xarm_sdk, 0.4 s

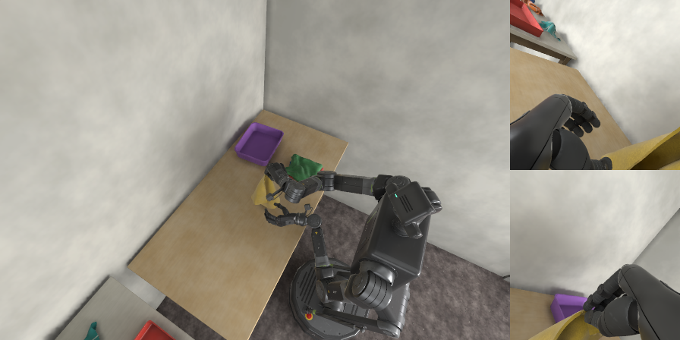R 561 -96 352, 48 -32 -82, 67 -47 58, 0, tips 15 40 125, 23 52 126, 4 53 127, -13 47 122, -28 49 109. L 493 -17 196, 90 -38 -23, -38 -92 0, 44, tips 15 -18 125, 21 -77 126, 4 -77 125, -12 -77 122, -28 -79 109. Base. Camera 249 593 1383, 29 -52 -80, -87 -49 0
right.set_servo_cartesian([561.4, -96.3, 352.3, 144.9, -0.3, 55.5])
right.set_gripper_position(0)
right.move_thumb(14.5, 40.4, 124.9)
right.move_index(23.0, 51.9, 126.2)
right.move_middle(3.8, 53.0, 126.6)
right.move_ring(-12.7, 46.9, 121.6)
right.move_little(-28.0, 48.5, 109.2)
left.set_servo_cartesian([493.1, -16.7, 195.6, 179.0, -76.9, -21.7])
left.set_gripper_position(392)
left.move_thumb(15.1, -17.5, 124.5)
left.move_index(21.0, -76.7, 125.9)
left.move_middle(4.0, -76.7, 125.3)
left.move_ring(-12.4, -77.0, 121.6)
left.move_little(-27.8, -79.0, 109.1)
base.move(0.0, 0.0, 0.0)

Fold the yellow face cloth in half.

right.set_servo_cartesian([561.5, -96.4, 352.4, 144.9, -0.3, 55.5])
right.move_thumb(19.2, 74.7, 107.5)
right.move_index(18.4, 30.8, 116.4)
right.move_middle(4.9, 41.0, 120.7)
right.move_ring(-12.6, 47.5, 121.6)
right.move_little(-27.9, 48.5, 109.2)
left.set_servo_cartesian([517.4, -38.5, 206.8, 178.6, -75.5, -18.3])
left.set_gripper_position(390)
left.move_thumb(15.3, -17.2, 124.7)
left.move_middle(4.0, -77.0, 125.0)
left.move_ring(-12.5, -76.8, 121.6)
left.move_little(-27.8, -78.9, 109.1)
base.move(0.0, -0.1, 0.0)
